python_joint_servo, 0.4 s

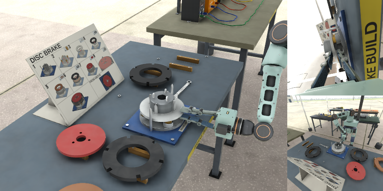R joints 37 90 33 119 -34 -94 48, 604 40 55, 100 6 2, 2 0 -100, 20. Torso joints 396. Base. Camera 274 969 758, 41 -74 -53, -88 -47 -3
arm.servo_j([0.642, 1.571, 0.574, 2.071, -0.587, -1.638, 0.830])
arm.gripper.move(0.020)
torso.move(0.396)
base.move(0.000, 0.000, 0.000)

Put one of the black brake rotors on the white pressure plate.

arm.servo_j([0.657, 1.580, 0.545, 2.129, -0.619, -1.697, 0.810])
